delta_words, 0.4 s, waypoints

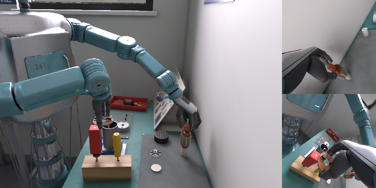R -129 352 620, 0 100 1, 5 -1 100, 65, tips 15 7 124, 24 87 126, 7 88 125. L 207 462 758, 3 100 -2, -90 4 42, 36, tips 15 -21 124, 24 -72 126, 6 -73 125. Base. Camera 619, 1 38 93, 100 -1 0

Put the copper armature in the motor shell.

R right 0 close 15t501508500i499496500m500497500 L right 0 close 35t500487500i500511500m500513500 B500500500
